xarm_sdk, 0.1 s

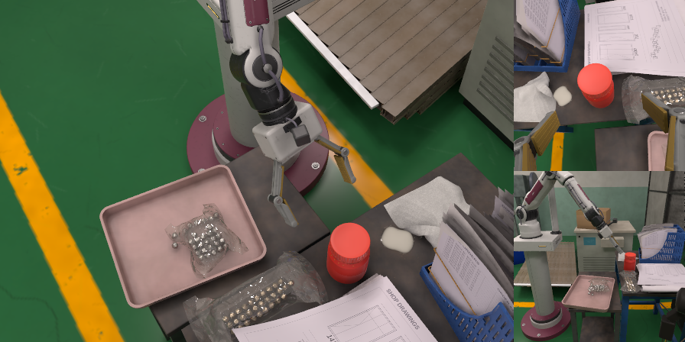R 241 656 163, -6 61 -79, 100 10 0, 125. Camera 613 1122 1233, -25 -46 -85, -84 54 -5
arm.set_servo_cartesian([240.6, 656.4, 163.2, 179.9, -37.5, 95.5])
arm.set_gripper_position(737)

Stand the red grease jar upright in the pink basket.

arm.set_servo_cartesian([237.2, 680.3, 133.2, 179.9, -37.6, 95.6])
